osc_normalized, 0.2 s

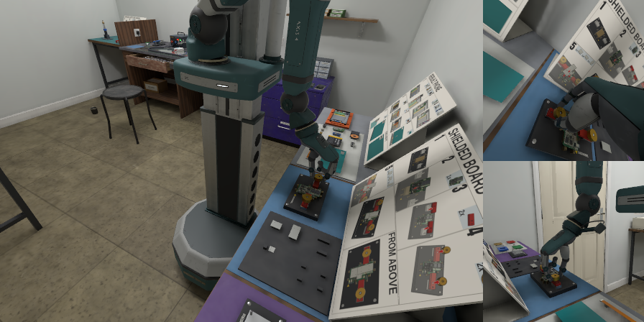R 144 436 49, 1 1 -100, 22 98 1, 8, tips 9 32 124, 20 64 126, 7 45 69. Base. Camera 742 462 483, -73 -35 -58, -46 89 4

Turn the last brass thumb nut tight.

[0.000, 0.000, 0.000, 0.000, 0.000, 0.000, 1.00, 0.008, 0.004, 0.000, 0.000, 0.000, 0.000, 0.000, 0.000, 0.000, 0.000, 0.000, 0.000]
